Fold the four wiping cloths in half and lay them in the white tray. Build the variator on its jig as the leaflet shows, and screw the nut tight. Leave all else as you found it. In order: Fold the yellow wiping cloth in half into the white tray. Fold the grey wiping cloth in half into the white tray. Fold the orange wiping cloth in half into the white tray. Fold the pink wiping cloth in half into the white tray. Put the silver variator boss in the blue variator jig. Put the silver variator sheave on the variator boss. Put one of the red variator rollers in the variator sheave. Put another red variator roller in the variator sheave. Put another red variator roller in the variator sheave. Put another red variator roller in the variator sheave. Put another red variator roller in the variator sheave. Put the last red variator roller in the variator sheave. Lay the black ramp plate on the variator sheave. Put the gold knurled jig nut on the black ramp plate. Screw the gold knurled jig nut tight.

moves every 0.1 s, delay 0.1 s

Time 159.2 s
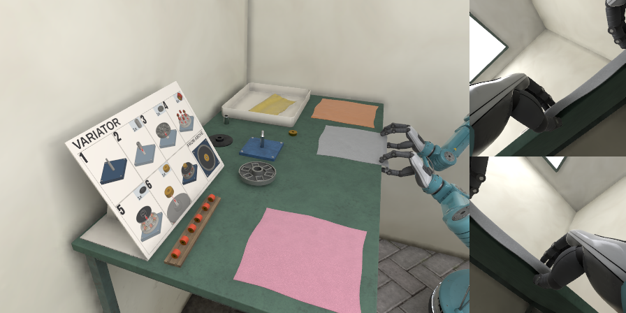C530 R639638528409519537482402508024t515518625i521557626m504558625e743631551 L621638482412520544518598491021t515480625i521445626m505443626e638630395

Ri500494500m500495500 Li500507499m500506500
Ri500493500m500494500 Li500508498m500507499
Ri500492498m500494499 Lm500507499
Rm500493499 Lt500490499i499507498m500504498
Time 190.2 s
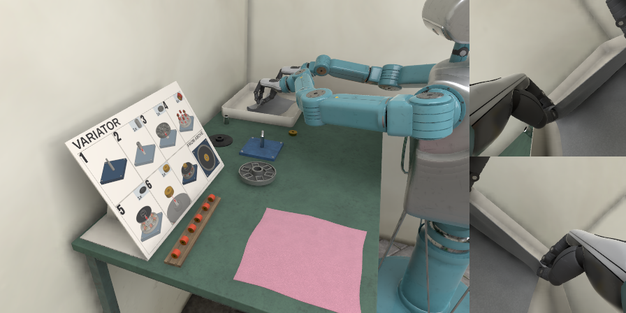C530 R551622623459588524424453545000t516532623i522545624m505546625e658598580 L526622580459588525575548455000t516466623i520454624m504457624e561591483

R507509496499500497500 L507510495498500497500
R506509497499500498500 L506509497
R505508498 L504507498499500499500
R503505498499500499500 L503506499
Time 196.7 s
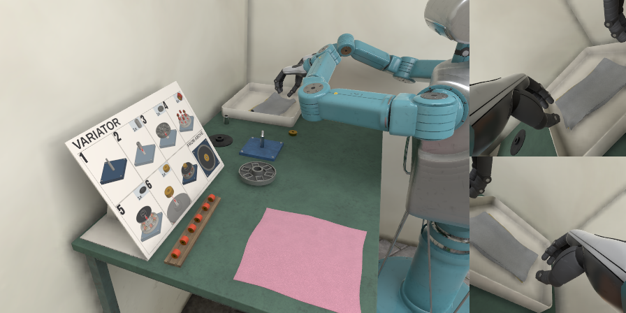C530 R577608610475596515418471549024t515527624i521566625m504566625e677593587 L551608567476596515582529451024t515473625i521434625m504434625e558584479

B458485488
B451483485
B445481483
B441479483
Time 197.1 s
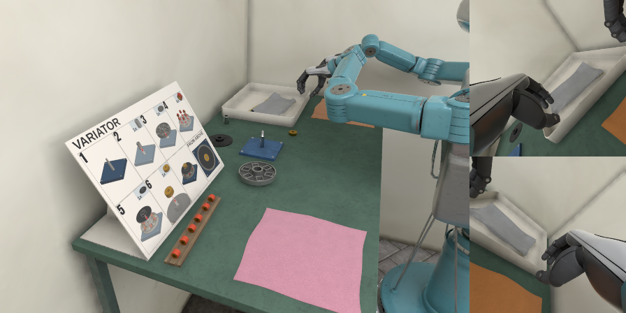C530 R602607605475596516420470553024t515527624i521566625m504566625e698593579 L575607563476596516580529448024t515473625i521434625m504434625e576584476

B440479483
B441480483
B444481483
B449482485
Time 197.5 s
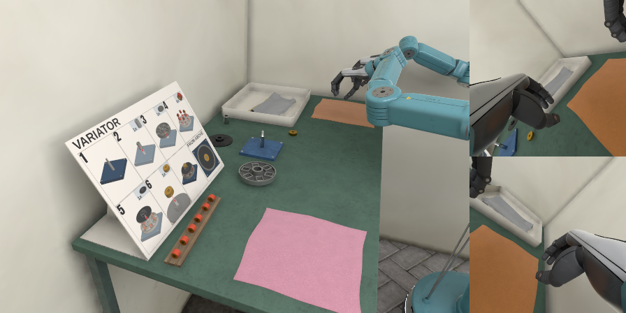C530 R636607597476595518423470557024t515527624i521566625m504566625e731593566 L606607557477596518577529443024t515473625i521434625m504434625e603584470

B457485487
B466488490
B476491493
B487495496
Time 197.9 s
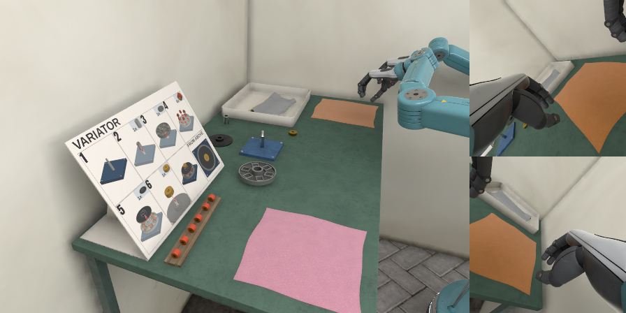C530 R659607590477595519425470560024t515527624i521566625m504566625e754593555 L628607551477596518575529441024t515473625i521434625m504434625e623584464

hold
hold
hold
hold
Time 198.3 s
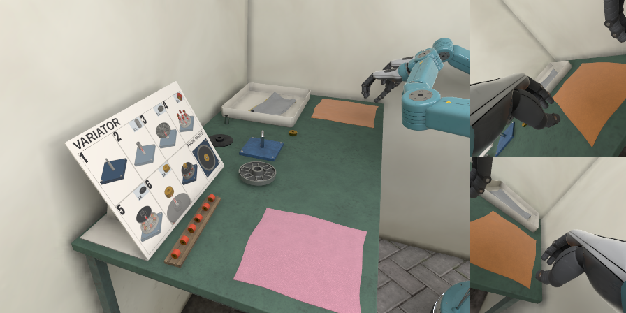C530 R661607590477595519426470560024t515527624i521566625m504566625e758593553 L629607551478596518575529440024t515473625i521434625m504434625e626584463

hold
hold
R500501500t500498500i500502500m500502500 L500501500t500501500i500499500m500498500
R500503500t500493500i500508500m500508500 L501503500499500499500t500507500i500493500m500493500
R499505501499500499500t500487500i500513500m500513500 L502505500t500512500i500488500m500488500
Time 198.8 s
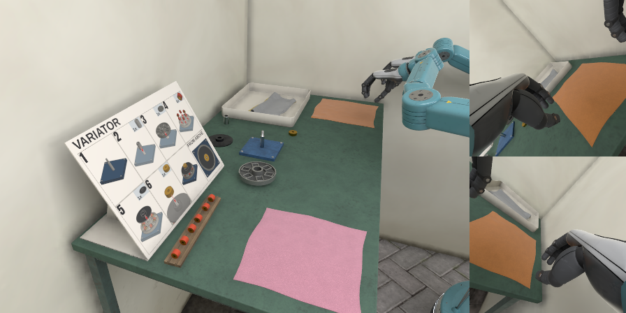C530 R661607590477595519426470560025t515526624i521567625m504567625e758593553 L630607551478596518575529440025t515473625i521433626m504433625e626584463

R498506502498499498500t500483500i500517500m500517500 L502506500499500499500t500516500i500484500m500484500
R498507502499499498500t500481500i500518500m500518500 L502508499499500498500t500518500i500482500m500482500
R498508501499499498500t500481500i500518500m500518500 L503509499498500498500t500519500i500482500m500482500
R499509501498499497500t501481500i500518500m500518500 L503509499498500498500t500519500i500482500m500482500
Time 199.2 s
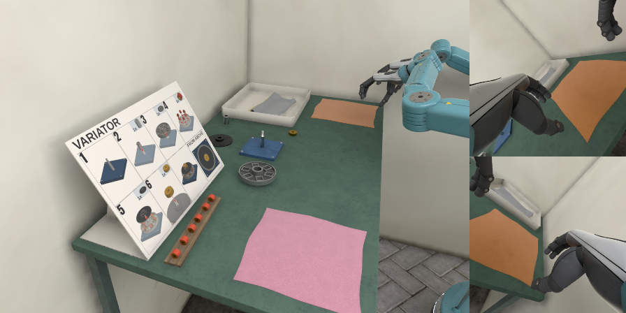C530 R661610590479596517424473560064t515507625i521587626m504587626e757593553 L631610550480597517575526440062t515491625i521414626m504414626e626586463

R498509502t501483499i500516499m500516500 L503509500498500498500t500518498i500486500m500482500
R498509502499499498500 L503509499499500497500i500490499
R499509502498499498500 L503509499499500498500i500495498
R499509502498500498500 L502508499498500498500
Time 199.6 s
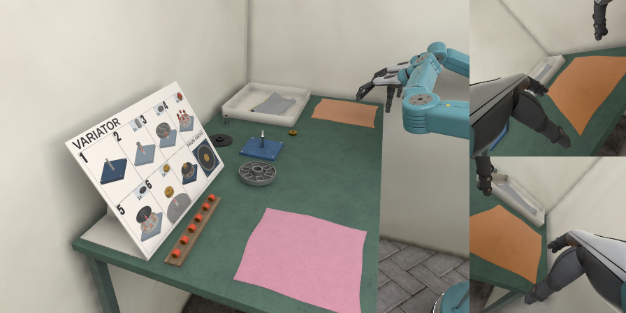C530 R660614591482597514423477559096t515489623i521604625m504605626e755594553 L632614550483598514576522439096t515511623i521397625m504394626e627587463

R498509501498500498500 L503509500498501498500
R498509501499499497500 L503509500498501498500
R498508502499499497500 L503509499498500498500
R499509502498499498500 L503508499499500498500
